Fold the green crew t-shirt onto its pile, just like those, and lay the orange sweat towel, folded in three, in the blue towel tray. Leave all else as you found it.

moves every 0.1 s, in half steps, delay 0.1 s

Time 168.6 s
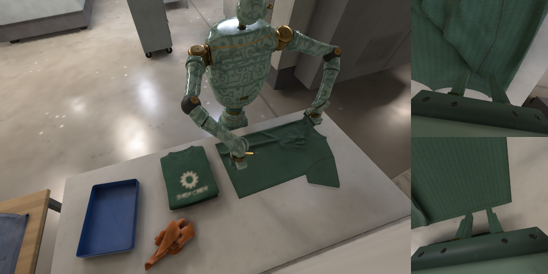C552 R527740374502600492529491405030e473649414 L651757460498600504470495595044e671658513

L500512500
L500508500
L499508501500500500506
L499504504
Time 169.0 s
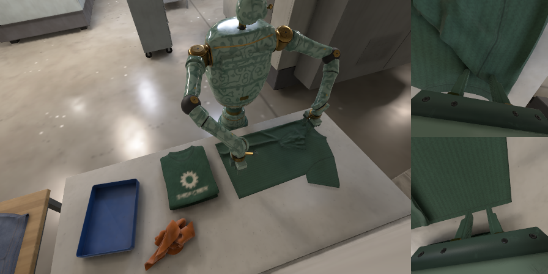C552 R527740374502600492529491405030e473649414 L651760460498600505471494595044e671660512

L500502506499500499506
L499502507
L497500509499500499506
L497500509e501494501
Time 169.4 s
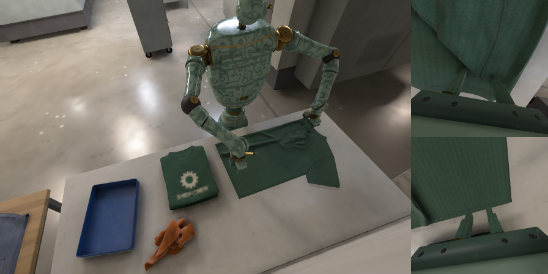C552 R527740374502600492529491405030e473649414 L651761461499600505471495595062e671660512

L497502509500500500506e501494501
L497500509e501496501
L497500509500500500506
L499500507
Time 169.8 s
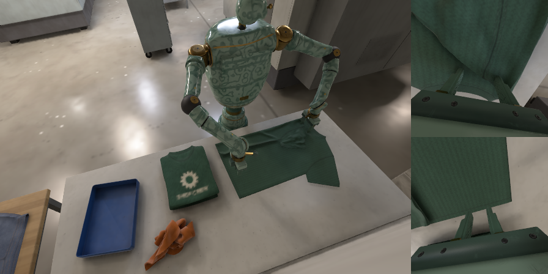C552 R527740374502600492529491405030e473649414 L651761463499600504471496596074e671659513

L499500507497500500506
L497500509
L497500509500500500507
L497500509
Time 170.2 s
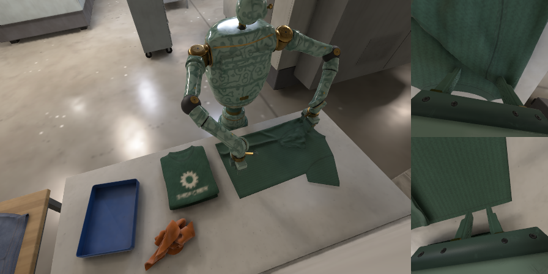C552 R527740374502600492529491405030e473649414 L650761464499600503471497596087e671659514

L499500507500500500506
L499500507
L499500507499500499506
L497500509
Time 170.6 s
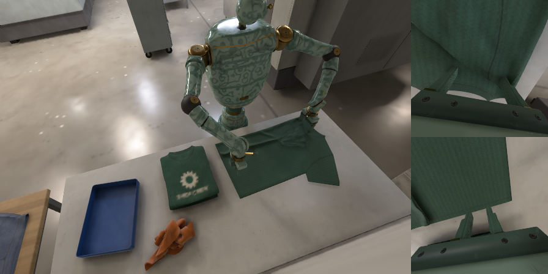C552 R527740374502600492529491405030e473649414 L650760466499600503471497596098e672658515

L497502509
hold
hold
hold
L501482499500502500497
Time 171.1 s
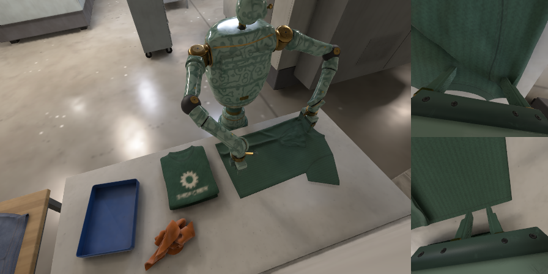C552 R527740374502600492529491405030e473649414 L649761467499600503470497595098e672658516

L501464496
L501454493497500500500
L501456490497500500493
L498468473499504499500
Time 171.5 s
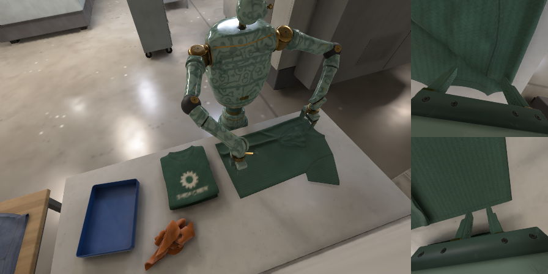C552 R527740374502600492529491405030e473649414 L650754466500600502471498596095e673655518

L497480449499508499489
L497484429497512500500
L497482415496514499487
L496480407494516497500
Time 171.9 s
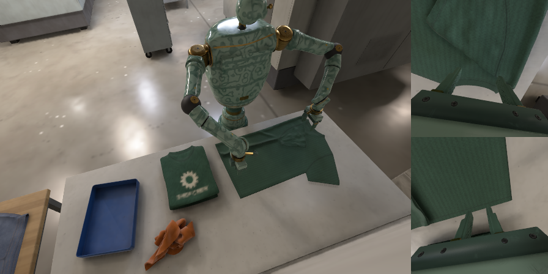C552 R527740374502600492529491405030e473649414 L650749456500600500476500597077e672655513

L496478401494516497488
L495478400494516497500
L496478398494516497489e471500430
L496478404494516497500
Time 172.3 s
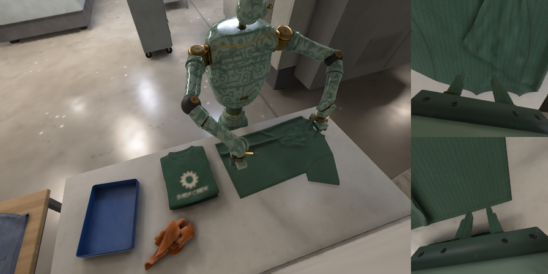C552 R527740374502600492529491405030e473649414 L649745435501600497488503599052e668657499

L496480412494516497493
L497482426496512499500
L497486441496510499500
L498492465
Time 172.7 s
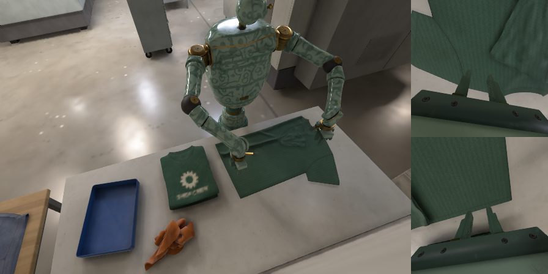C552 R527740374502600492529491405030e473649414 L649741416502600494499506600034e661658485

hold
hold
hold
hold
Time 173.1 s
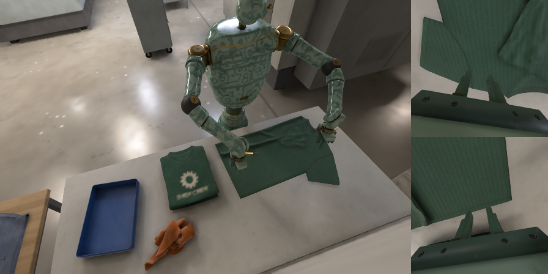C552 R527740374502600492529491405030e473649414 L648740412502600492502508600034e659658482

L500498500
hold
R500498500e500496497 Le504500501
Re497498497
R499498501e493502496 Le509506503
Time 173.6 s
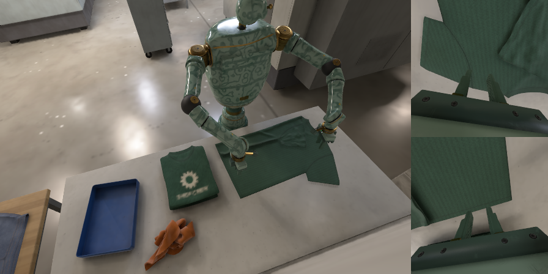C552 R527740374503600492529491405030e473649414 L648740411503600492502508600034e659658482

Re491504494 L500496500e510508504
R499498501e491506494 Le511512506
Re491508494 Le513512504
Re489510494 Le513514504
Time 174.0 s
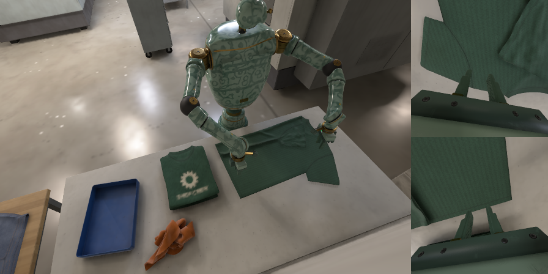C552 R526740374502600492529491405030e472650413 L649740411503600492502508600034e661660483

Re487512493 Le513516504
R500496500e487512493 Le514516503
Re487512493 Le514518503
Re487514493 Le516520504
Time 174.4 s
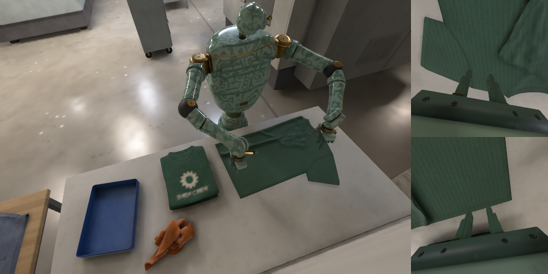C552 R527740374503600492529491405030e469652411 L648740411503600492502508600034e664663483

Re486516492 L499496501e516522504
R499498501e486516492 Le516524504
Re487516493 Le514524503
Re489516492 Le513522501
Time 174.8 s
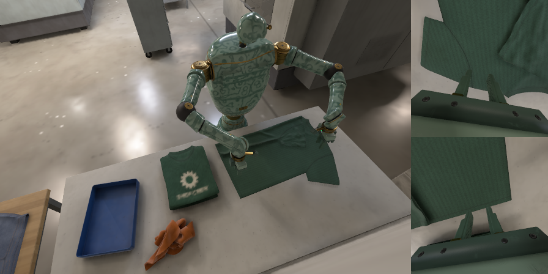C552 R527740374503600492529491405030e466655409 L649740412503600492502508600034e667668484

Re489518492 Le514524500
Re487520493 Le514526500
Re489520492 Le514526500
Re490522493 Le513526498
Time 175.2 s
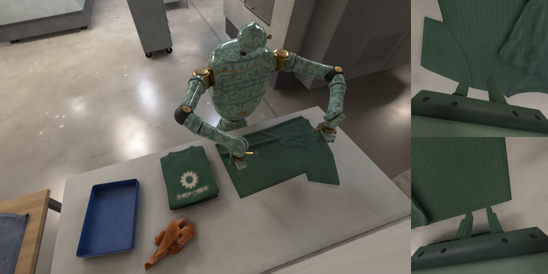C552 R527740374503600492529491405030e464659408 L649740412503600492502508600034e670673484

Re490522493 L499500501e513526498
R499500501e490520493 L499500501500500500500e510526499
R499500501e491520494 L500500500e510524499
Re493518493 Le508522497
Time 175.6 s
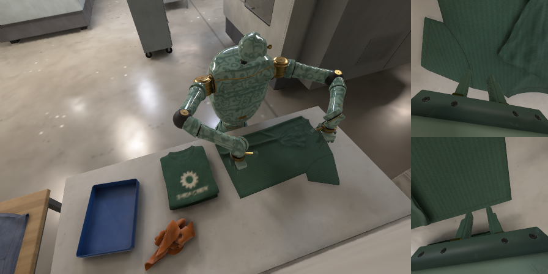C552 R527740374503600492529491405030e461664406 L648740412503600492502508600034e673679484

Re494518494 Le508522497
Re494516494 Le507520496
Re496514496 L499500501e506516497
R499502501e496514496 L499502501e506514497
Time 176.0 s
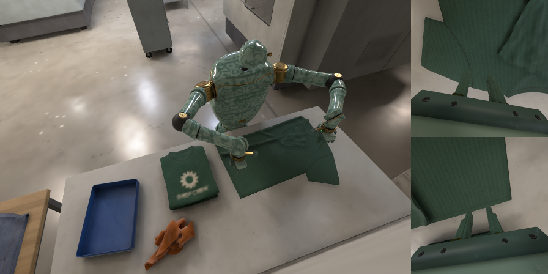C552 R527740374503600492529491405030e460668405 L649740411503600492502508600034e674684484

Re497512497 Le503512494
hold
Re500506497 Le501506499
hold
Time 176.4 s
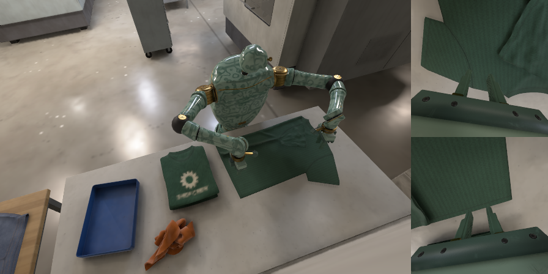C552 R527740374503600492529491405030e459670404 L649740411503600492502508600034e675686483

hold
hold
hold
R501500501
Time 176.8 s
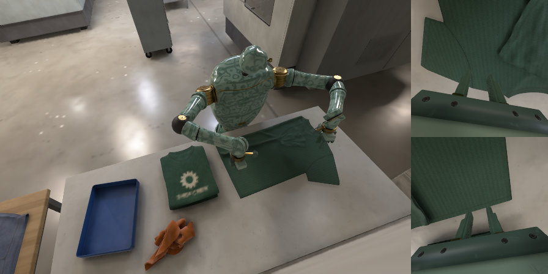C552 R527740374503600492529491405030e459671404 L649740411503600492502508600034e675687483

R506502500500498500500 L503502506 B500500498
R510500501 L509500511500498500500 B500501495
R516500501500496500500 L511500517500496500500 B501501491
R523498503500494500500 L517500522500494500500 B502501487
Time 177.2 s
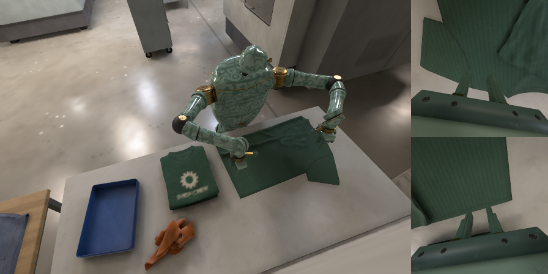C552 R527740374503600492529492405030e459671404 L649740412503600492502508600034e676687483

R528500500500494500500 L520500525500494500500 B502500485
R533500501500494500500 L524498532500494500500 B502501482
R537500503500492500500 L526498537500492500500 B502501480
R541498504500492500500 L527500538500492500500 B502501478
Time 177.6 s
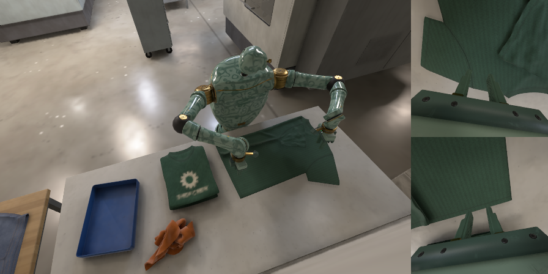C552 R527740374502600492529492405030e460670405 L649740412503600492502508600034e677687483

R540500503499492499500 L527500538500492500500 B502501478
R537500503499492499500 L527500538500492500500 B502501478
R537498503500492500500 L527500535500492500500 B502501479
R535498501500492500500 L524500532501492501500 B502501481
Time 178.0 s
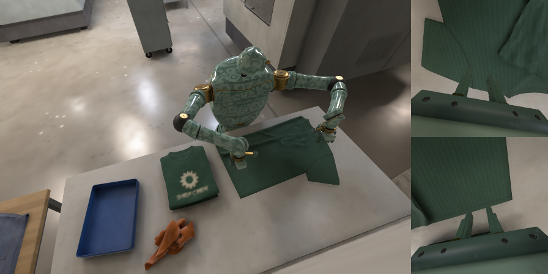C552 R527740374503600492529491405030e460671407 L648740412502600491502509600034e678687482

R533500501500492500500 L521500530503492500500 B501501483
R525500503500494500500 L520498525501494499500 B501501485
R520498503499496499500 L514498520500496500500 B501500488
R513498501 L509500514 B501500492
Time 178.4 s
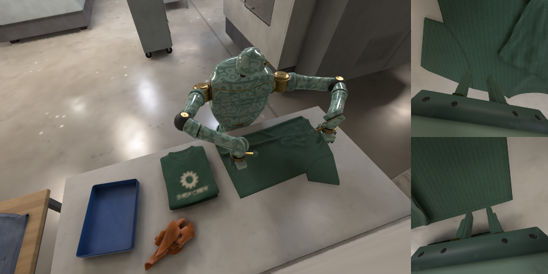C552 R526740374502600492529492405030e461671409 L648740411503600492502508600034e678688482

R506500500500498500500 L504500507500498500500 B501500496
hold
hold
L499498501
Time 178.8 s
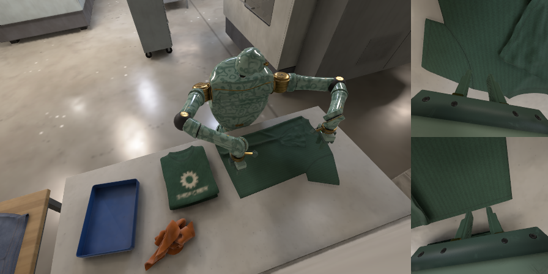C552 R526740374502600492529491405030e461671409 L648740411502600492502508600034e678688481

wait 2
R501500499 L500500497
R506508489 L505506475501502501500
R511516477503498500500 L511516449503506500500
R517524463504496501500 L516524426503510500500
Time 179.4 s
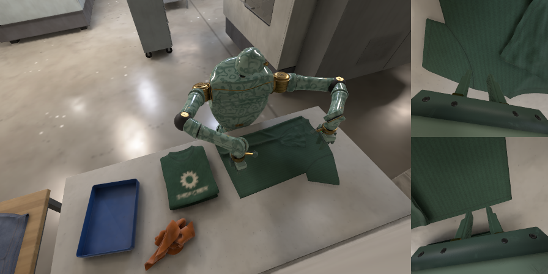C552 R527741373502600492529491405030e462671409 L649740409502600492503508600034e678688479

R519528457506496503503 L519526412504510501500
R521528453504496501500 L520528405504510501500
R521530453504496501500 L520530402504512499500
R521530453504498501500 L520528402504512499500
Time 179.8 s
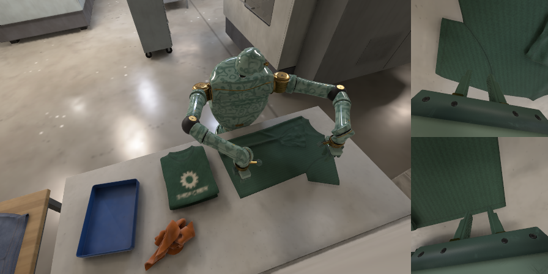C552 R531746364501600496532496405033e471676406 L653746391500600496510504599034e672690463

R519530457504498501500 L519528407503510500500
R517526463503496500500 L518524419501508501500
R512520470 L514520438501508499500
R508520483500500500500 L507520465
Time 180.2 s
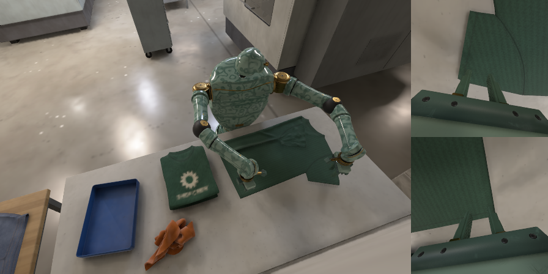C552 R535753355500600500534500406033e484683405 L657752372499600500517500599034e660694444

R503526494 L501524487
R500526500499500501500 L501526499
R500526500 L500524500
R500518500 L500518500
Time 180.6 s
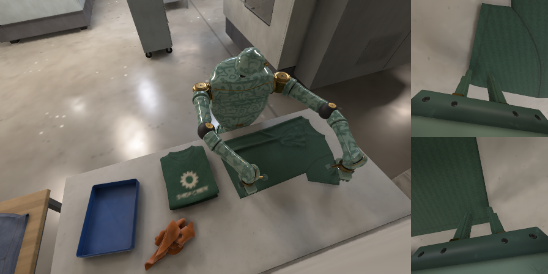C552 R536758353500600500534500406033e488687405 L658757367500600500519500598034e654697439

R500510500 L500512500
R499506501 L499506501
R500506503 L499504501
hold
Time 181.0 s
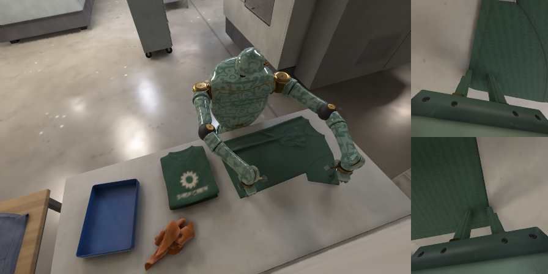C552 R536761353500600500534500406033e489689405 L658761367500600500519500598034e654699439

R500502500 L501502501
R500502500
hold
R500502500500500500497 L501502501500500500496
R500502503 L500502503
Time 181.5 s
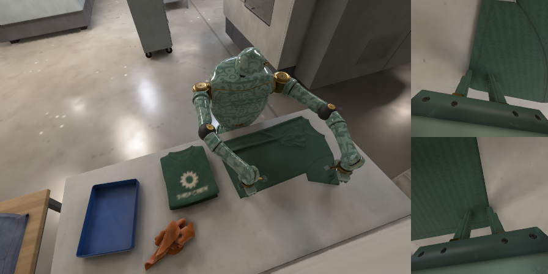C552 R536762353500600500534500406033e489689405 L658761367500600500519500598034e654699439

R499502504500500500496 L500502506500500500494
R499502504 L501502507
R499502504500500500496 L503502506501500501496
R497502506 L503502506
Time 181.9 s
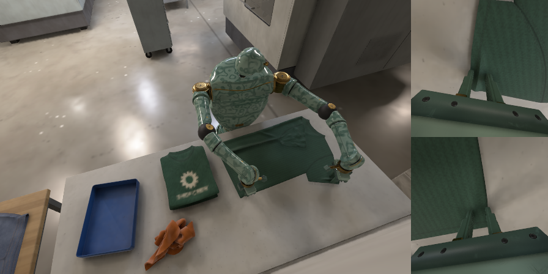C552 R536762353500600500534500406026e489689405 L658761367500600499519501598027e655699440

R497502506500500500496 L500502506500500500496e506494503
R497502506 L501502507
R497502506500500500496 L501502507501500499496
R497502506 L501502507
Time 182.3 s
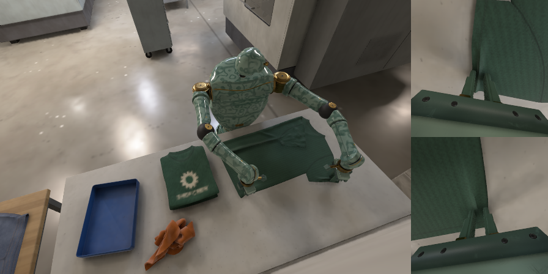C552 R535762354500600500534500406018e487688405 L658761368500600499519501598019e656698441

R497502506500500500493 L500502506500500500493
R497502509500500500493 L501502510500500500493
R497502511500500500495 L503502511500500500495
hold
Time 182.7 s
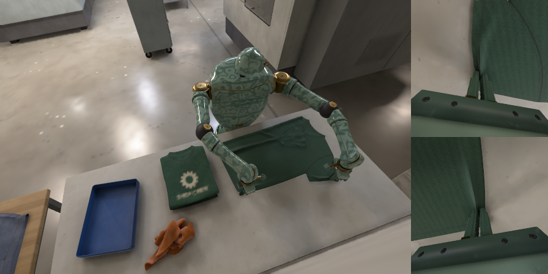C552 R535762355500600500534500406005e486688405 L658761369500600499519500598006e657698442

hold
hold
L500502503
R499498501 L500492503500498500500
R500490503 L499472504500494500500
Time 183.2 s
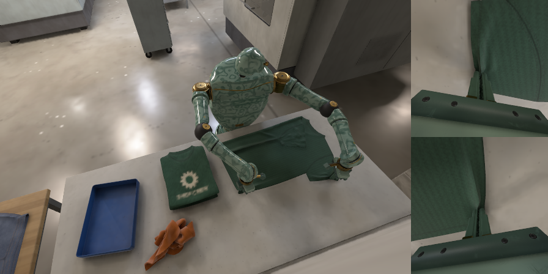C552 R535762356500600500534500406002e485688405 L659761370500600499519501598004e658698443

R500482503497500500500 L497454506500490500500
R499478504 L497444511497486500500
R497476509499498499500 L494438517497486500500
R496476510499500499500 L492434523497484500500
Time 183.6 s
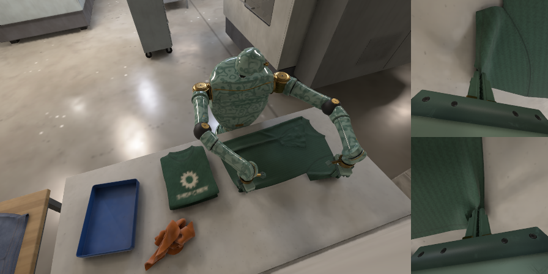C552 R535759357500600499534499406002e483685405 L658753371501600498512502599004e660694445

R494474511497500500500 L489432531497482500500
R494476514497500500500 L488430538497482500500
R493476518 L485432547497482500500
R493476521499500499500 L481436554499480501500
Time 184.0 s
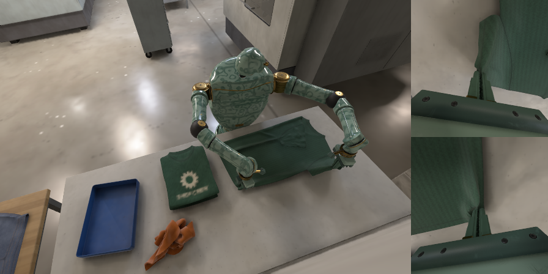C552 R534754359500600497534497406002e479681405 L656739377502600495500505600004e666687452

R493478524499500499500 L478442562499480501500
R492480526497500500500 L476448569497482500500e526468554
R490482527497500500500 L475456571497482500500e524478555
R490484527 L475462571497482503500e522488552
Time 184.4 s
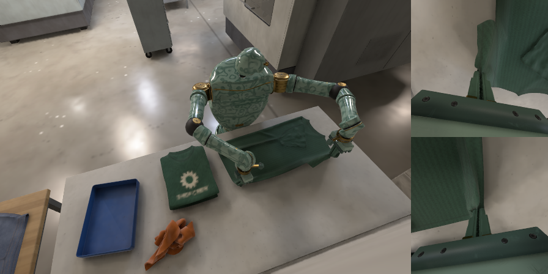C552 R532749364501600496534496406002e474678406 L652726390503600493486508599004e672681463

R490488527499500499500 L476472569500482503500e519494549
R490492524 L478478565499484501500e516494547
R492492523 L478484560499486501500
R493496518499500499500 L482490552499488501500
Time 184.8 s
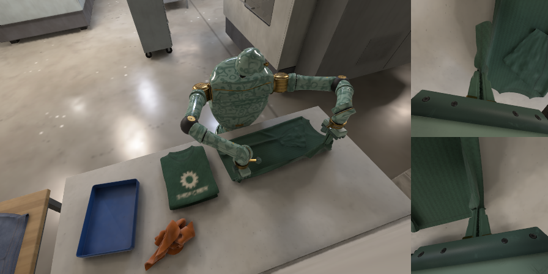C552 R530747369502600494534494406002e468675407 L647720404503599490474510596004e676680474

R496498513 L489496537500492500500
L493498518501496501500
R500498503
hold
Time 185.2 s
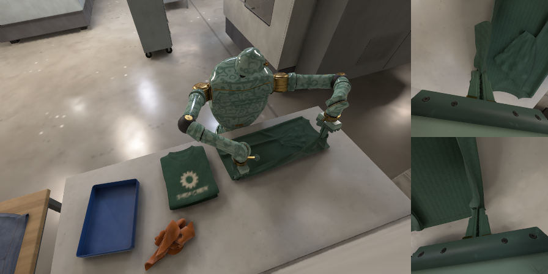C552 R529746372502600493534493406002e465674408 L644719412503599490468511594004e677680480

hold
hold
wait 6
R497500500499500501500 L500498497
R496500496 L499498493 B498500502
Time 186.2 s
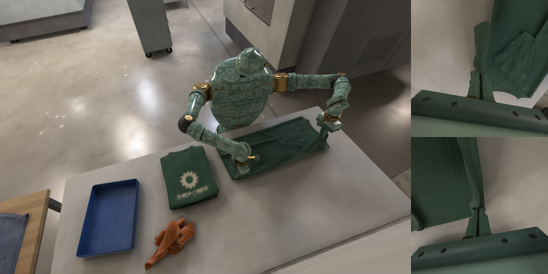C552 R529746372502600493534493406002e465674408 L644719412503599490468510594004e677680479

R494498492 L496500487 B496499504
R491498492500502500500 L496498484499502499500 B494499505
R489498489 L494498477 B492499506
R487500485500504500500 L491498472499504501500 B491498508
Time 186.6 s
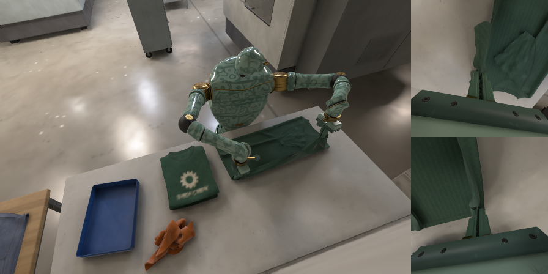C552 R529746372502600493534493406002e466674408 L644719412503599490468510594004e676679480

R487498482 L491498466499504501500 B490498510
R484498479500504500500 L490498462499504499500 B488498510
R483498478500506500500 L490500459499504499500 B487498511
R480498478499506499500 L487498456500504500500 B486498513
